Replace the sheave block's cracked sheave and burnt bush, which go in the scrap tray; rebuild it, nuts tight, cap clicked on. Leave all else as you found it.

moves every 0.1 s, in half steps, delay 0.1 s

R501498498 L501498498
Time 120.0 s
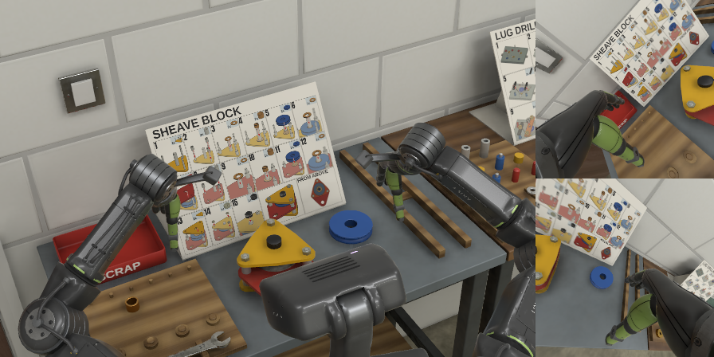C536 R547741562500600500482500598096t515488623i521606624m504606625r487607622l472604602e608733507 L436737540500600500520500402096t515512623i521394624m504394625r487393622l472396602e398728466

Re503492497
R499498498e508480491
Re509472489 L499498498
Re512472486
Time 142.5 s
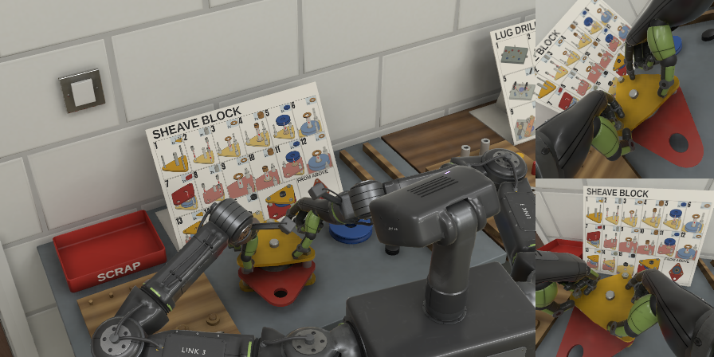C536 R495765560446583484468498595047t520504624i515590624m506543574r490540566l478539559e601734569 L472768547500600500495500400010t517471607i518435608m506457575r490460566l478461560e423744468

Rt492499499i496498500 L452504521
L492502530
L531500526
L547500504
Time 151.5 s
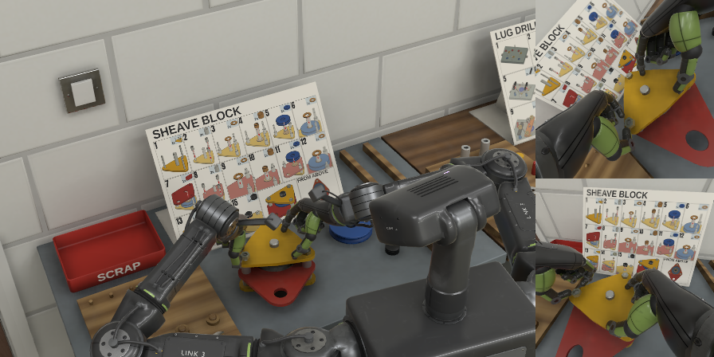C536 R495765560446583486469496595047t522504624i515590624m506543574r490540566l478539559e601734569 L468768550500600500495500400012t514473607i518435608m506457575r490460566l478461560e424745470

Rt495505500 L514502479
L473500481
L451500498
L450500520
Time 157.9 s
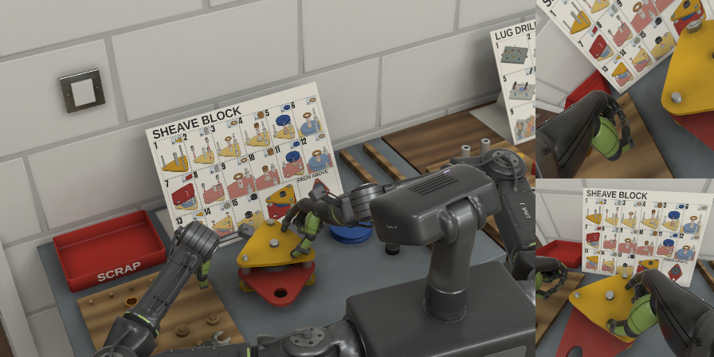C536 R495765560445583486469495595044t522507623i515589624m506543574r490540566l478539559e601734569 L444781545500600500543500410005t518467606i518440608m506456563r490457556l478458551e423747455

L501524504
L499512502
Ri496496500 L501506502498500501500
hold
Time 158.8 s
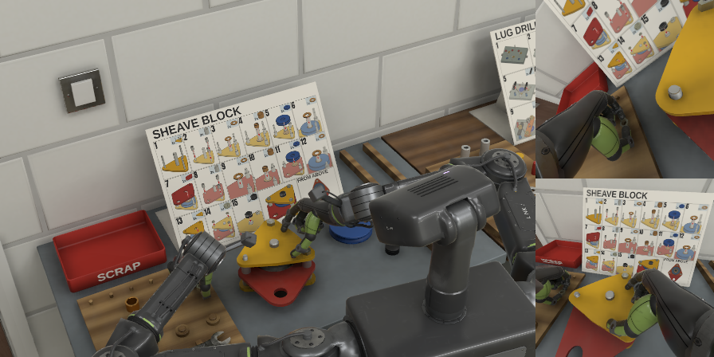C536 R495765560445583486469496595044t522507623i515589624m506543574r490540566l478539559e601734569 L444787545500600500549500413005t518468606i518440608m506456563r490457556l478458551e423747456

Lt500505501i499495500
Lt500504500
hold
Lt500500499
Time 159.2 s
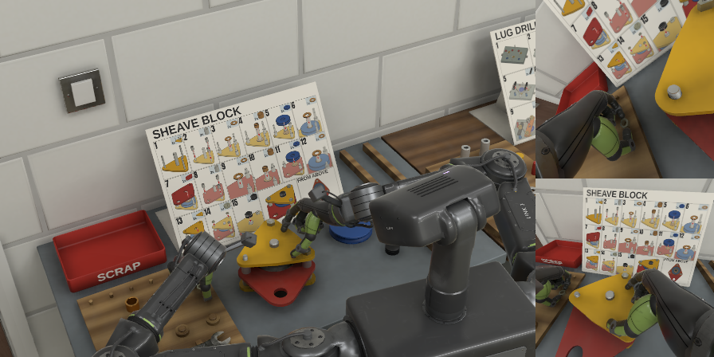C536 R495765560445583486469496595044t523507623i515589624m506543574r490540566l478539559e601734569 L445787545500600500549500413011t518472607i518436608m506456563r490457556l478458551e423747456

Rt494497500i496497501
hold
Li500498500
L499492504
L499474504
L501448504500510500500m500501504r500501502l500501501
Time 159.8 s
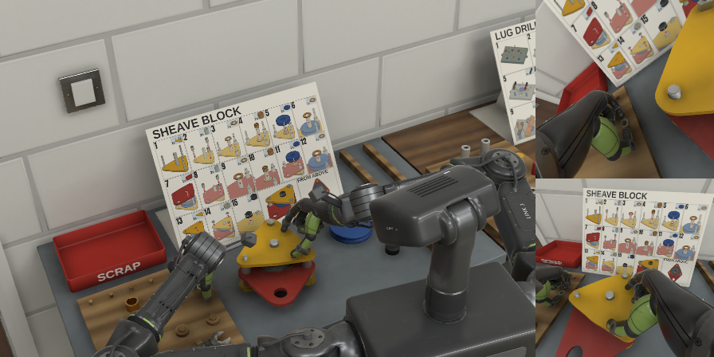C536 R495765560445583486469495595044t522507623i515589624m506543574r490540566l478539559e601734569 L444786545500600500549500413012t518472606i517434608m506456563r490457556l478458551e423747456

L502424506500522500500m500501507r500502506l501502505
Rt494497500 L510412512500532500500i500501500m500502507r500501504l500501503
Ri496498500 L526412523500536500500m500500506r500503504l501502505
L546432540500536500500m500500505r500502504l501501504
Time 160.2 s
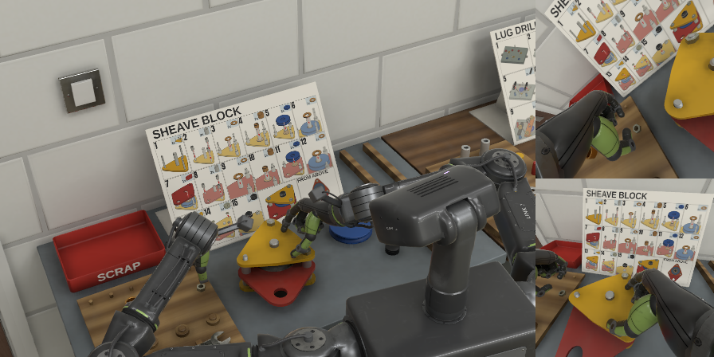C536 R495765560445583486469495595044t522507623i515589624m506543574r490540566l478539559e601734569 L446769546500600500533500406011t518472606i518434608m506457570r490459560l478460555e423744459

L564464558498536501500m500499503l501501504
Rt494496501 L575488567498536501500e509496585
L578498570500536500500r500499502e515498583
Rt494496500 L577500568502536499500m500500501l500500501e518500580
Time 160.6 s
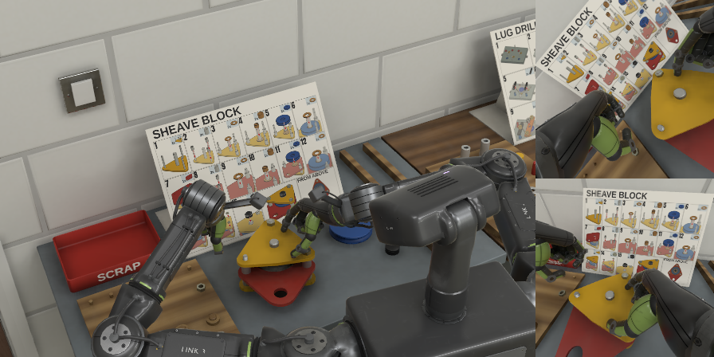C536 R495765560445583486469495595044t522507624i515589624m506543574r490540566l478539559e601734569 L460762558500600500507500400011t518472606i518434608m506457574r490461564l479461559e425743477

L579502566500536500500e523502583
Rt493495500i496499500 L574502563500534500500
L566506559500532500500
L551512545501526498500
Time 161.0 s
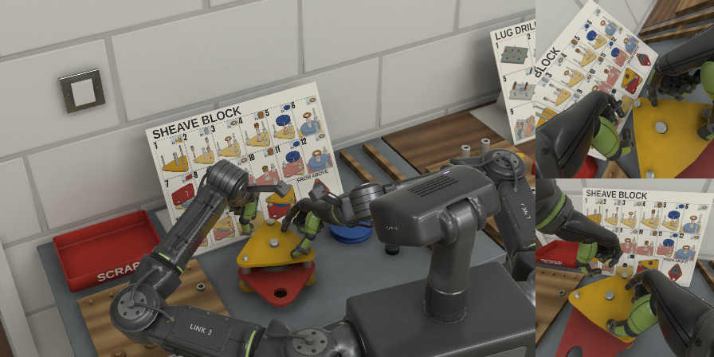C536 R495765560445583486469495595044t523506624i515588624m506543574r490540566l478539559e601734569 L474762570499600499483499401011t518472606i518434608m506457574r490460566l479461560e429744490

Rt493494500 L531514526501516498500
L512512513502508499500
Ri496500499 L504506505
Rt492494499 L501502502500500500500
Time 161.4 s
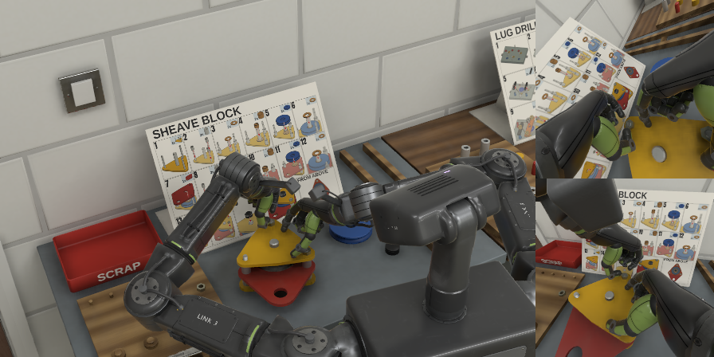C536 R495765560445582486469496595044t523506624i515588624m506543574r490540566l478539559e601734569 L482765577500600500470500405011t518472606i518434608m506457574r490460566l479461560e433745497

Rt492493499i495501500
hold
Rt493493499
hold
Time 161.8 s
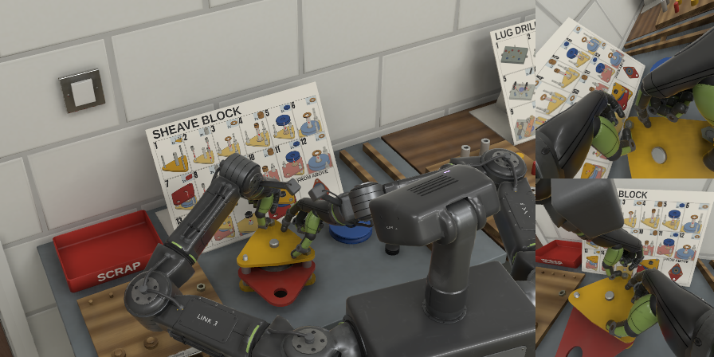C536 R495765560445582486469496595047t522504623i515589624m506543574r490540566l478539559e601734569 L482765577500600500470500405011t518472606i518434608m506457574r490460566l479461560e433745498

Rt492494499i495501500
Rt491495500
Rt491496500 L498504501
L498510501500498500500
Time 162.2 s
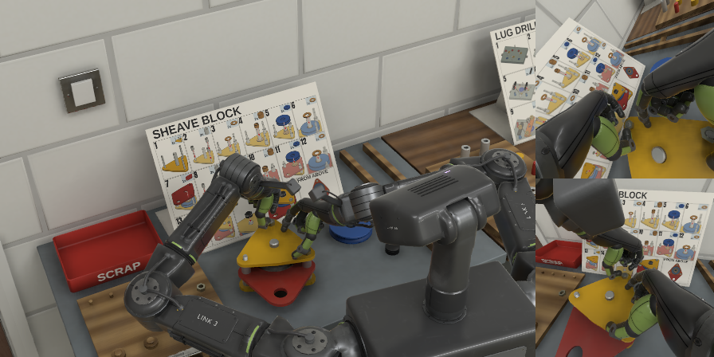C536 R495765560445582486469496595048t522503623i515589624m506543574r490540566l478539559e601734569 L482765576500600500470500405011t518472606i518434608m506457574r490460566l479461560e433746497

Rt493496500 L500516500
L500518500
Rt490497499i495501500 L508514500
Rt490497499 L524508495
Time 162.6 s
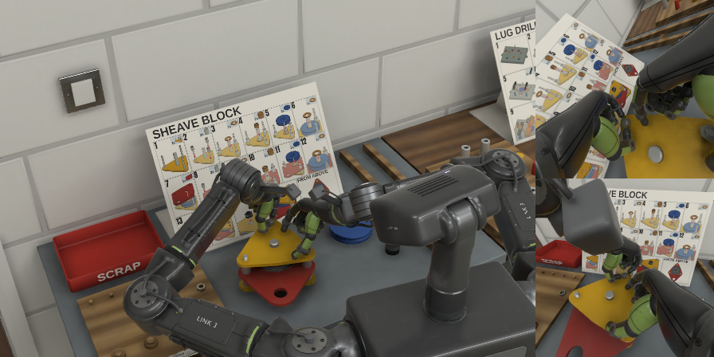C536 R495765560445582486469496595048t522503623i515589624m506543574r490540566l478539559e601734569 L482769576500600500471500404011t518472606i518434608m506457574r490460566l479461560e433747497

L516502491
Rt494498500i495501500 L486500488
Rt494499500i495501500 L462500499
L456500522
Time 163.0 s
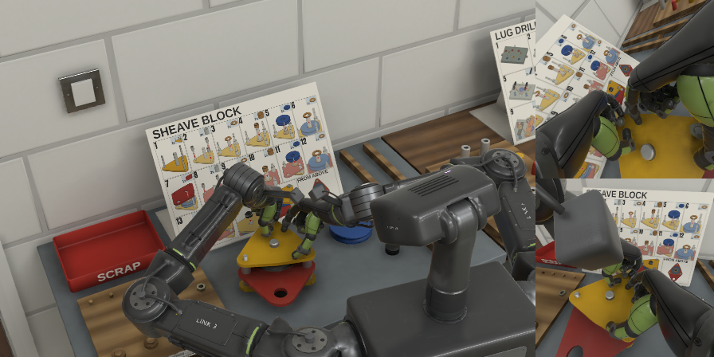C536 R495765560445582486469496595048t522503623i515589624m506543574r490540566l478539559e601734569 L481769574500600500470500404013t518472606i517431609m506457574r490460566l479461560e432747495

Rt494499500 L478502532
Rt494500500 L518500526
L544500507e510492520
L545500482
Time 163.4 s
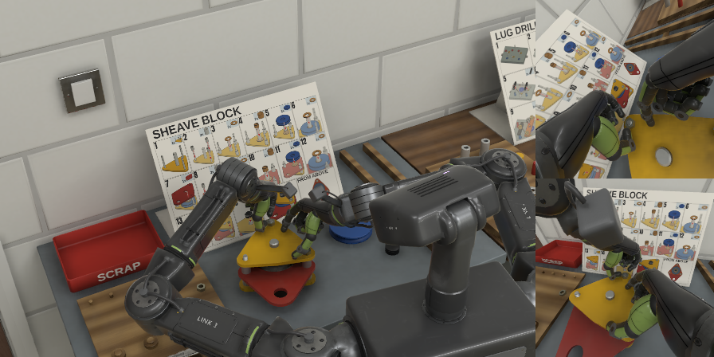C536 R495765560445583486469496595048t522503623i515590624m506543574r490540566l478539559e601734569 L482769578500600500471500404013t516473607i518434608m506457574r490460566l479461560e434747498

Rt494501500 L523502474t501498500
L481502479
L456500499
Ri495499500 L453500523
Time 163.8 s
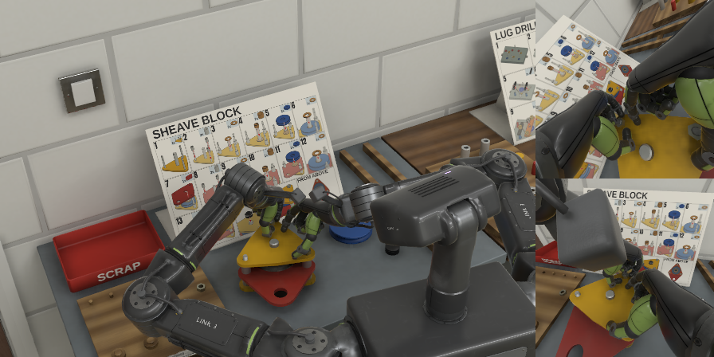C536 R495765559445582486469496595047t522504623i515590624m506543574r490540566l478539559e601734569 L483769574500600501470501405012t518471607i518432609m506457574r490460566l479461560e432747496

L473504533
Rt494501501 L517502528i500502499
L542500508
L545500482
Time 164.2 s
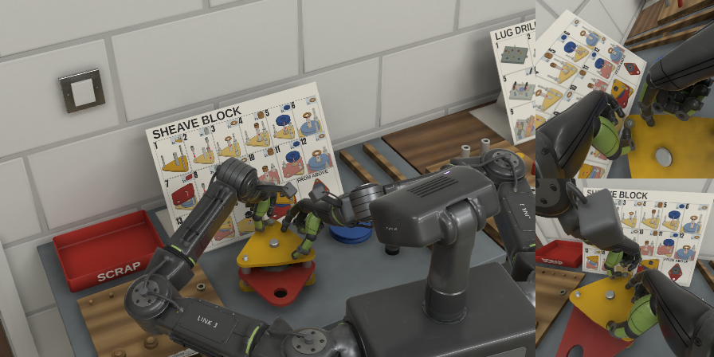C536 R495765560445583486469496595047t522504623i515590624m506543574r490540566l478539559e601734569 L482769578500600500471500404013t514473607i517435607m506457574r490460566l479461560e434747498

Ri495499500 L527502471t503498499
Rt493501500 L483502478
Ri495498500 L456500499
L451500523
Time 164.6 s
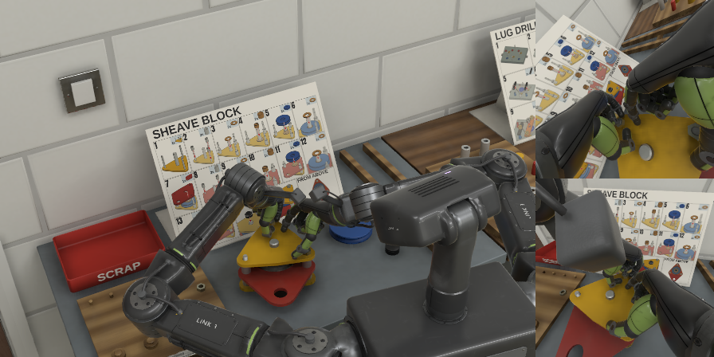C536 R495765559445582486469496595047t522505623i515591624m506543574r490540566l478539559e601734569 L482768574500600501470500405012t517472607i517431608m506457574r490460566l479461560e432747495

L470502532
Ri496497500 L517502528
Rt493500501 L545500509
L545500482e501492502
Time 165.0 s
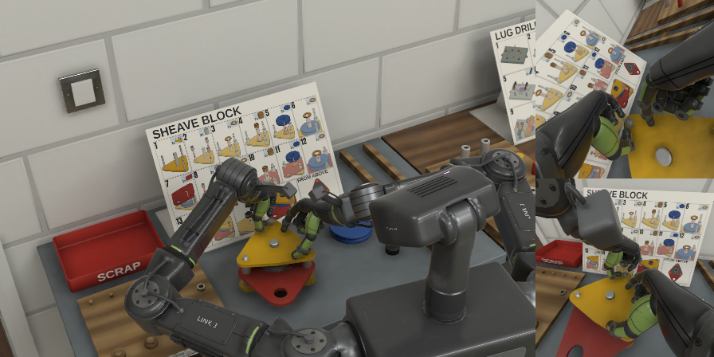C536 R495765560445583486469496595047t522504623i515590624m506543574r490540566l478539559e601734569 L482769578500600500471500404013t515473607i517435607m506457574r490460566l479461560e434747498

L527500471
Rt493500500 L483500478
Rt494500500 L455502497
Rt493500500 L453500523
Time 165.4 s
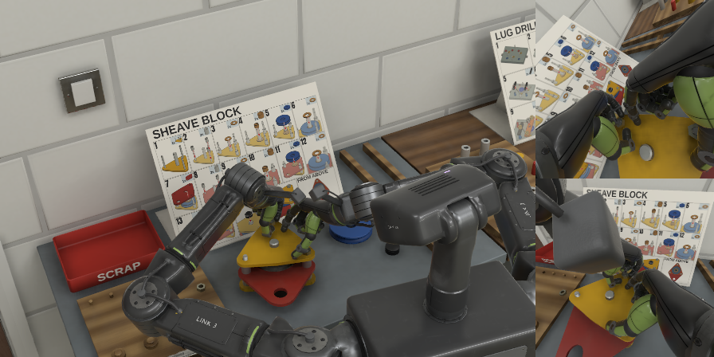C536 R495765560445582485469496595047t522504624i515590624m506543574r490540566l478539559e601734569 L482768574500600501470501405012t517472607i517431608m506457574r490460566l479461560e432747495

Rt492499500 L470502532
Rt493499500 L516500526
L544500507
L547500482
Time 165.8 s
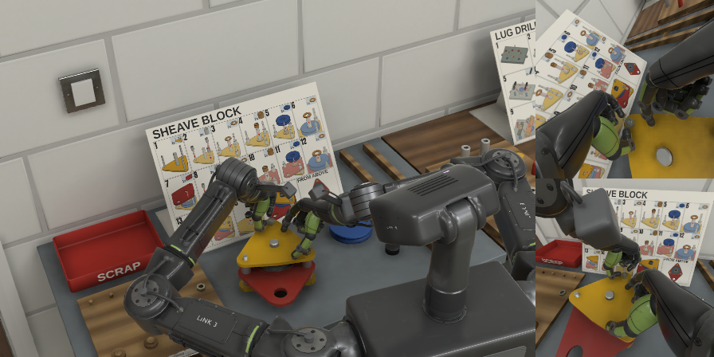C536 R495765560445583485469496595047t522503624i515589624m506543574r490540566l478539559e601734569 L481769579500600500471500404012t516473607i517435607m506457574r490460566l479461560e433747497

L525500472
Ri495498500 L483500478
L456500499
Rt493499499 L453500523
